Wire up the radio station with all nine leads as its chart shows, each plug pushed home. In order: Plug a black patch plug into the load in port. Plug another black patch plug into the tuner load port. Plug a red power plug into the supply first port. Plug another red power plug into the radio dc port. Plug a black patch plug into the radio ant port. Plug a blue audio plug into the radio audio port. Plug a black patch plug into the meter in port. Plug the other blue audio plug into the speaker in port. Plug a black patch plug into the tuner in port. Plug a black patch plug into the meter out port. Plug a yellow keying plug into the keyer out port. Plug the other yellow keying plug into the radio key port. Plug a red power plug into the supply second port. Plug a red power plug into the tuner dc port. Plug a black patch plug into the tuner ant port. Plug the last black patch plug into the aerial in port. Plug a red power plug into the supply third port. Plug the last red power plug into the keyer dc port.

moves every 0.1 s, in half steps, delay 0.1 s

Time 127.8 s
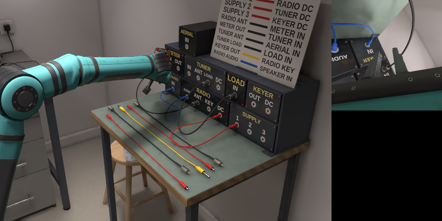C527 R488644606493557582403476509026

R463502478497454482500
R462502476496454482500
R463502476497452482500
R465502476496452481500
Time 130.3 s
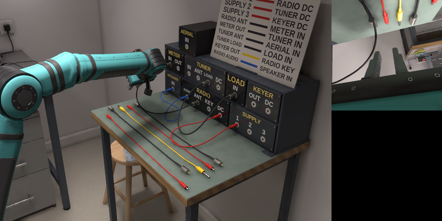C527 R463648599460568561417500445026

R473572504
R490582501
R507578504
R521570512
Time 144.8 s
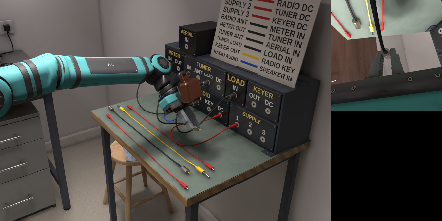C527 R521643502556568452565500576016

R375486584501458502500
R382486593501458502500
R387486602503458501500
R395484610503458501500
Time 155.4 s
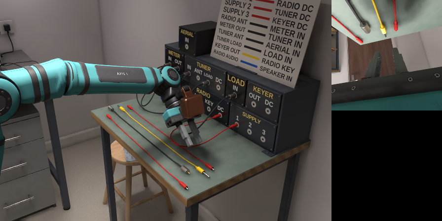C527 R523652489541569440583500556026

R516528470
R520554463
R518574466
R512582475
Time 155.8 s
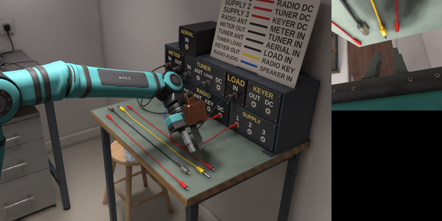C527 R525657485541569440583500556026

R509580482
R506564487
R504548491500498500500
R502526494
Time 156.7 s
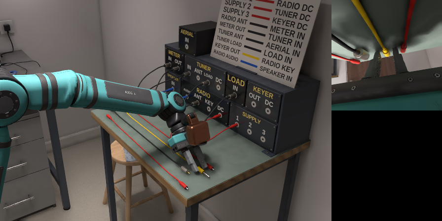C527 R527672482541568440583500556026

R498498499500500500473
hold
hold
hold
R498492499
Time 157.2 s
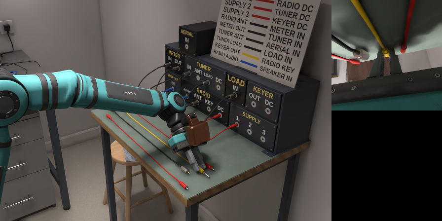C527 R527672482541568440583500556012

R498466499
R500434500500498500500
R505404506500492500500
R513390513500482500500
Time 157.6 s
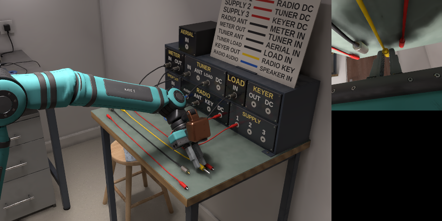C527 R527666482541569440583500556012

R523406523498470499500
R530430530498460499500
R535454533498454499500
R538466536501450499500
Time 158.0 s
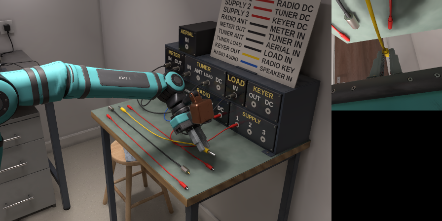C527 R531653486550568446573501568012

R540472537501450499500
R539474538502448499500
R538474539502448499500
R536474541502448499500
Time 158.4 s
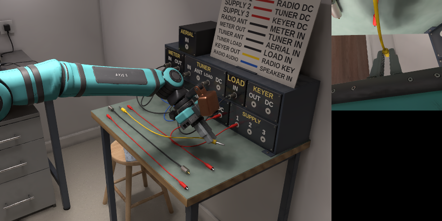C527 R537649491562568461552501585012

R536472539502450499500
R535474541502450499500
R535474540499450498500
R534474539499450498500
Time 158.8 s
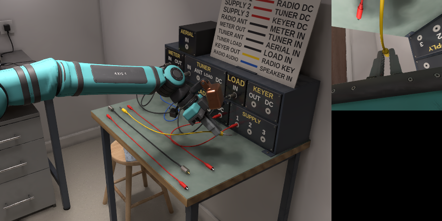C527 R543645498570569480528500596012

R533474541500448500500
R534474541502448500500
R533474541502448500500
R534474539502450500500
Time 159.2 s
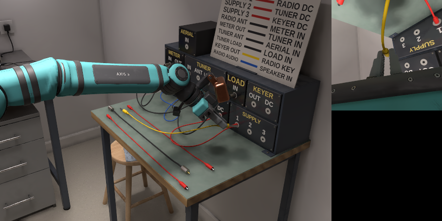C527 R549642504573569499501501600012

R531474541502450500500
R530474539502450500500
R530474539500450498500
R530472540500450498500
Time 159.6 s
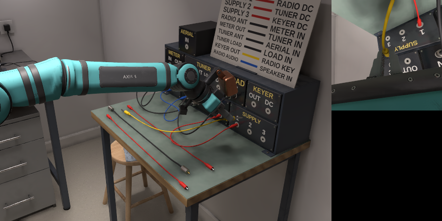C527 R554638510570569519474500597012

R539476545501452498500
R546480549501456498500
R550490549501466498500
R548496541501476498500
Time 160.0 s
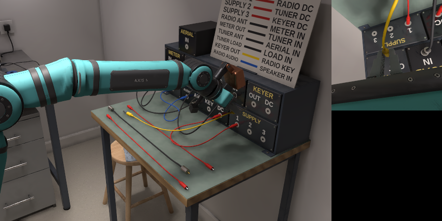C527 R560635517563569535451500587012

R534498529
hold
hold
hold
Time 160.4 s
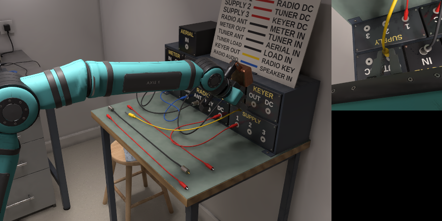C527 R566636522561568540445500583012

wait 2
R502498504
R507498507
R512498511500498500500
R512498511
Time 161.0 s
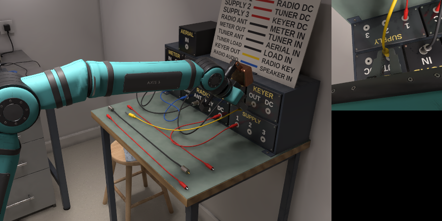C527 R566635522561568540445500583012

R512496511
R512496511
R512496511
R515498510
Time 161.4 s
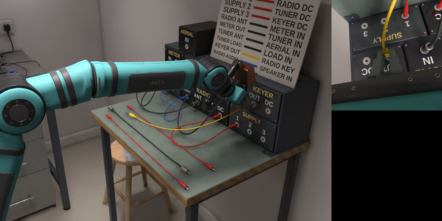C527 R569635524560568541444500583012

R515496510
R515496510
R517496511
R517498511
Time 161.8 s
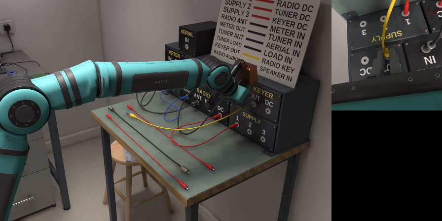C527 R571636525560569541444500583012

R517498511
R519498515
R522500517
R522500517
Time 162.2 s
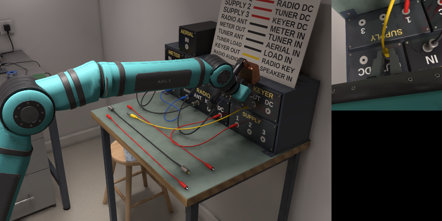C527 R573635526559570540444500583012

hold
hold
R505498503
R502498501
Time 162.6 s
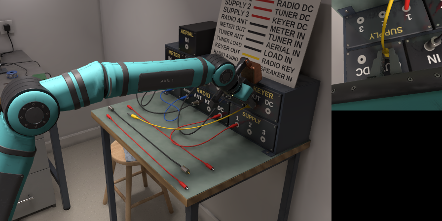C527 R574635528559570540444500583012

R500496500
hold
hold
R496496499500500500500
hold
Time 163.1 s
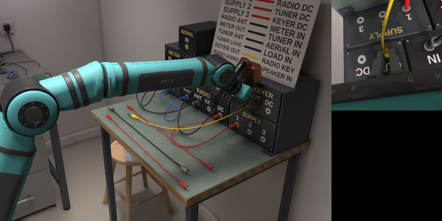C527 R574636528560569540444500583012

hold
hold
R498496499500500500510
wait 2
R497496501
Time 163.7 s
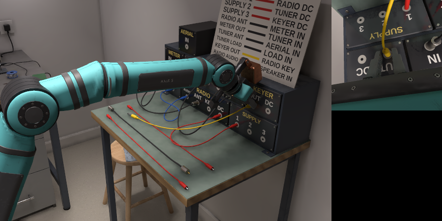C527 R574635527560569540444500583022

R496494499
R485476494502500497500
R470452487502498497500
R443434491502488497500
R420430501501476498500
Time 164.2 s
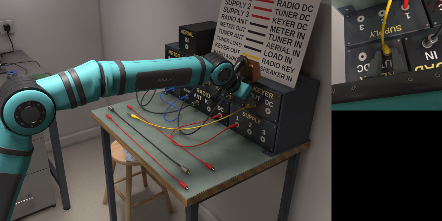C527 R572632526560569541444500583022

R403452517500464500500
R396476532500456500500
R393498542500450500500
R393510545500448500500
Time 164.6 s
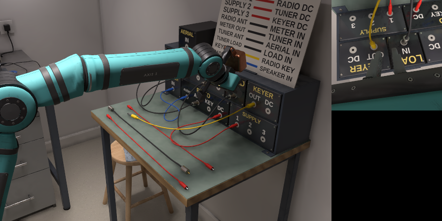C527 R558625529552568551430500571022

R393518544501448501500
R392522542501448502500
R391524540501448502500
R391526541500448500500
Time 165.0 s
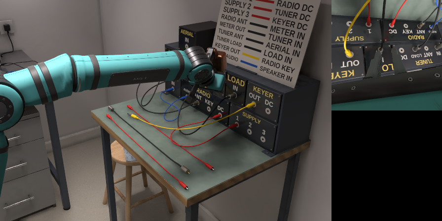C527 R542628536536568564413500549022

R391526541500448500500
R390526542500448500500
R389526540501448502500
R391526540501448502500
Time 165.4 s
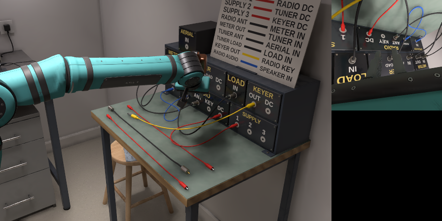C527 R526632542518568571403501524022

R389526538500448502500
R390526538500448502500
R390526536500446502500
R390526535500446502500
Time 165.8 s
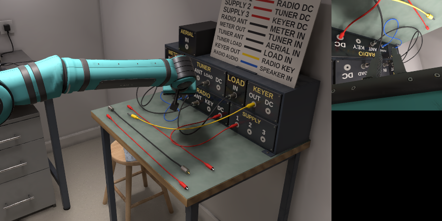C527 R509637548498568573400500497022

R390526535500446500500
R390526535500448500500
R393526533500448500500
R395526533499450502500
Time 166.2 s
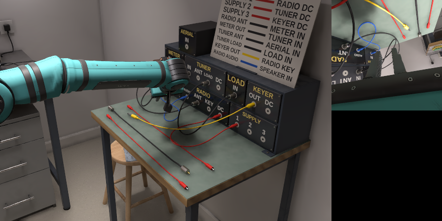C527 R493641554478568570405501470022

R407524528499456502500
R422520525499462502500
R445512515499474502500
hold
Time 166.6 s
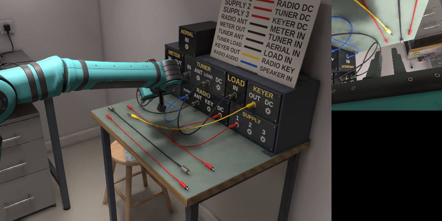C527 R479645558463568563414500449022

hold
R496498499500498500500
hold
hold
R486496522500490500500
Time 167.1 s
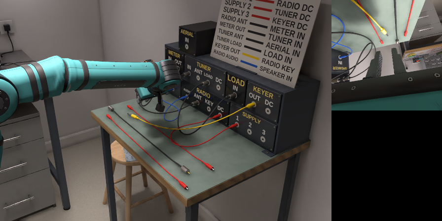C527 R476645559459568561417500445022

R473494547500480500500
R459492576500470500500
R453498589500466500500
R457524578500470500500
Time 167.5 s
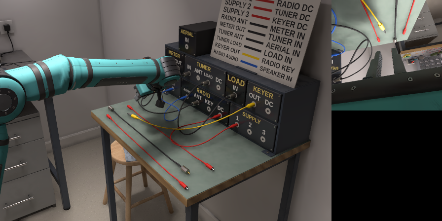C527 R473645566454568556423500437022

R466556558500476500500
R480586533
R489602517
R493604507
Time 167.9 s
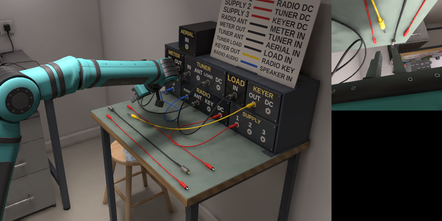C527 R468653575447569550431500427022

R491598505
R491580505
R491558505
R493532504
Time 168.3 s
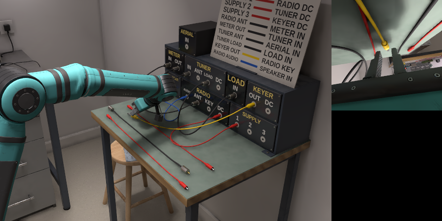C527 R467668577447568550431500427022

R496514501
hold
hold
R499498499
hold
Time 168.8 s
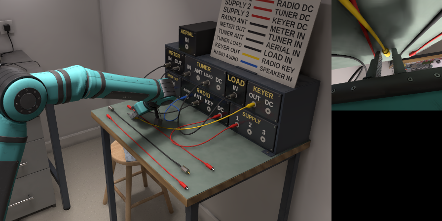C527 R466672577447568550431500427022

R499498499500500500477
hold
hold
hold
R499492499
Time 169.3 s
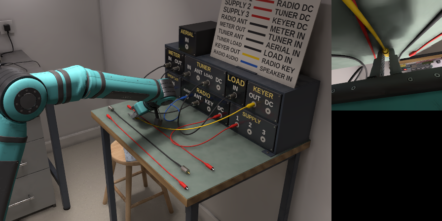C527 R466672577447568550431500427012

R499464499
R499428499
R499390499
R502366496501502501500
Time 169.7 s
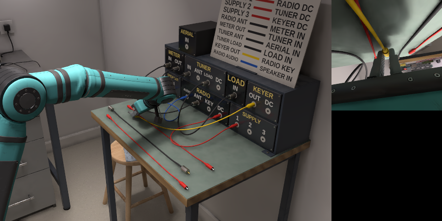C527 R466668577447568550431500427012

R513364493501510504500
R527376491501522507500
R543408487503534511500
R555438484503542514500
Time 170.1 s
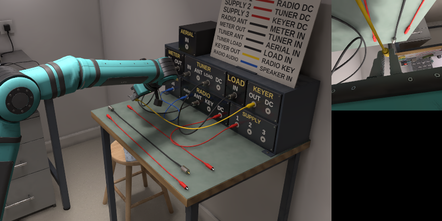C527 R468648577448568552429499430012

R561462482504548517500
R565476483504550518500
R564480481502550518500
R565482481501550517500
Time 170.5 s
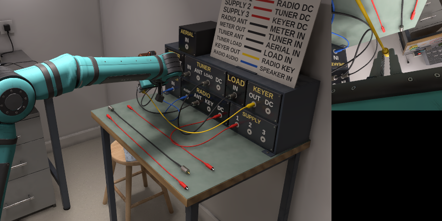C527 R477640574456563564414493449012

R566482480502550517500
R567482481501550518500
R567484479502550518500
R566484480501550517500
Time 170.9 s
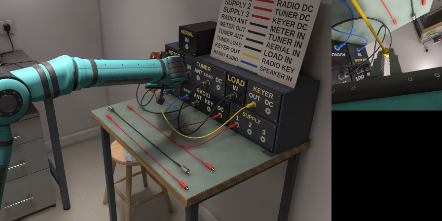C527 R487638572469558575405484473012

R566482478502550517500
R566482478502550516500
R566482477503550516500
R568484477502550518500
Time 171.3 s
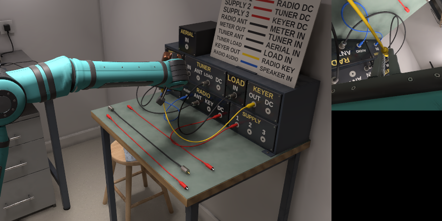C527 R498636569484555582403475498010

R567484477501550518500
R568484476502550518500
R567484476501550516500
R568486474502550516500
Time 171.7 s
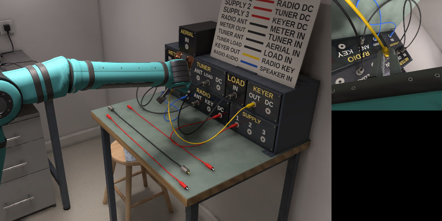C527 R508634565501554584409465523012

R567486474501550516500
R567490475502550516500
R565496475502550517500
R567510475501550518500
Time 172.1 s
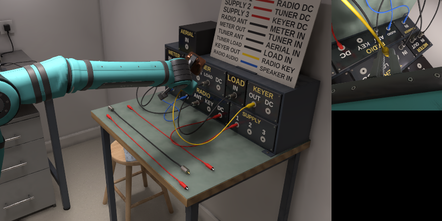C527 R519632561518554582422457545012

R565534475502550518500
R562562481501548517500
R544592500501540513500
R524612525500530508500
